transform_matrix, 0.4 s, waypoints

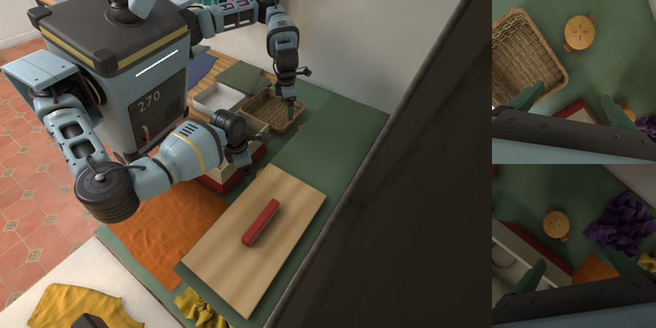R 461 -30 189, 19 20 -96, 71 -71 -1, 110. L 435 322 188, 11 8 -99, 62 -79 0, 110. Base. Camera 701 -460 817, -32 55 -78, 86 51 1
right matrix: 0.682 0.706 0.191 0.461 0.678 -0.708 0.198 -0.030 0.275 -0.005 -0.961 0.189; gripper: 0.110
left matrix: 0.780 0.616 0.113 0.435 0.610 -0.788 0.083 0.322 0.140 0.004 -0.990 0.188; gripper: 0.110
base: 0.000 0.000 0.000

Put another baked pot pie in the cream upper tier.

right matrix: 0.518 0.844 0.137 0.480 0.813 -0.536 0.228 0.056 0.266 -0.007 -0.964 0.137
left matrix: 0.923 0.316 0.218 0.526 0.309 -0.949 0.065 0.411 0.227 0.007 -0.974 0.132
